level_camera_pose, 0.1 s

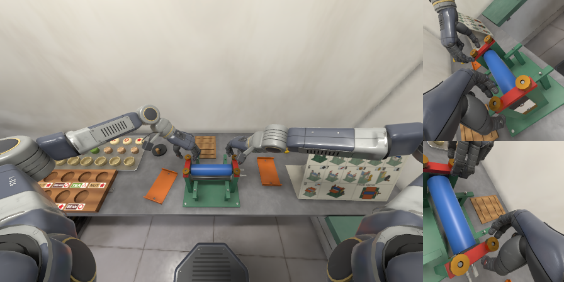R 103 505 354, 0 100 -1, -59 1 81, 41, tips 15 19 124, 24 75 125, 6 75 125, -10 41 64, -22 40 58. L -105 504 357, 0 100 0, -100 0 9, 41, tips 15 -19 124, 23 -75 125, 6 -75 125, -10 -40 66, -21 -39 59. Base. Head 0 48. Camera 1523, 0 75 67, 100 0 0
R526626339500600499441501581041t500500500i500500500m500500500r500500500l500500500 L474626339500600500400500509041t500500500i500500500m500500500r500500500l500500500 B500500500 E500500

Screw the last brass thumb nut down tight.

R526626339500600500430500571041r500500502
